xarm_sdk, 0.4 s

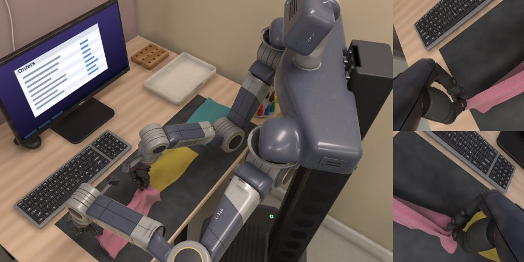R 431 143 846, -29 19 -94, 84 -41 -34, 0, tips 12 42 122, 25 48 125, 6 61 122, -10 43 56, -22 42 51. L 520 319 842, -33 10 -94, -85 40 35, 0, tips 14 -39 122, 23 -48 125, 6 -52 121, -10 -43 56, -22 -41 51. Base. Camera 187 761 1843, 9 -66 -74, -98 -18 4
right.set_servo_cartesian([431.5, 143.0, 845.9, -159.8, -2.5, 63.2])
right.set_gripper_position(0)
right.move_thumb(12.4, 41.9, 121.9)
right.move_index(24.8, 47.8, 124.9)
right.move_middle(6.1, 60.7, 122.2)
right.move_ring(-10.2, 42.9, 56.0)
right.move_little(-21.8, 41.6, 51.1)
left.set_servo_cartesian([520.1, 318.8, 841.9, 159.7, -2.8, -114.5])
left.set_gripper_position(0)
left.move_thumb(14.3, -38.9, 122.4)
left.move_index(23.2, -47.5, 124.8)
left.move_middle(6.2, -51.9, 121.1)
left.move_ring(-10.1, -43.0, 56.0)
left.move_little(-21.8, -41.5, 51.2)
base.move(0.0, 0.0, 0.0)

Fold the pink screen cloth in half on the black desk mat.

right.set_servo_cartesian([454.4, 131.5, 833.1, -159.9, -2.6, 63.2])
right.move_thumb(18.1, 61.3, 113.1)
right.move_index(18.4, 34.0, 118.6)
right.move_middle(5.9, 55.6, 120.2)
right.move_ring(-10.8, 42.9, 55.2)
right.move_little(-21.3, 41.4, 51.3)
left.set_servo_cartesian([542.4, 309.0, 828.5, 159.8, -2.7, -114.5])
left.move_thumb(18.4, -60.5, 112.5)
left.move_index(18.9, -33.9, 118.1)
left.move_middle(5.9, -49.6, 120.1)
left.move_ring(-10.1, -42.6, 55.9)
left.move_little(-21.1, -40.8, 51.4)
base.move(0.1, 0.0, 0.0)
